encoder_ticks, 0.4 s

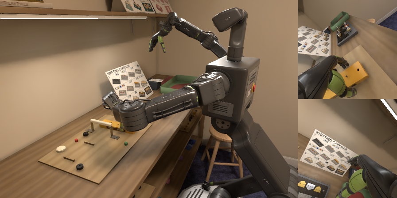R joints 114 35 -78 81 -101 93 -135, 563 -178 385, 0 0 -100, 100 0 0, 96, tips 15 -12 123, 21 106 124, 4 106 125, -13 107 122, -28 104 102. L joints 71 62 -81 92 111 -59 -55, 473 253 35, 0 0 -100, -25 97 0, 72, tips 15 -3 124, 24 -90 126, 6 -90 126, -10 -41 63, -22 -39 56. Torso joints 365. Base. Camera -205 950 574, 56 -74 -37, -80 -59 -1
3348,2446,1163,2970,898,3107,508,96,15,-12,123,21,106,124,4,106,125,-13,107,122,-28,104,102,2856,2748,1129,3098,3308,1380,1417,72,15,-3,124,24,-90,126,6,-90,126,-10,-41,63,-22,-39,56,365,0,0,2048

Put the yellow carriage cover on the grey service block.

3348,2445,1163,2968,898,3107,507,96,15,-12,123,21,106,124,4,106,125,-13,107,122,-28,104,102,2897,2722,1141,3044,3327,1327,1411,72,15,-3,124,24,-91,126,6,-91,126,-10,-41,65,-21,-39,59,364,0,0,2048
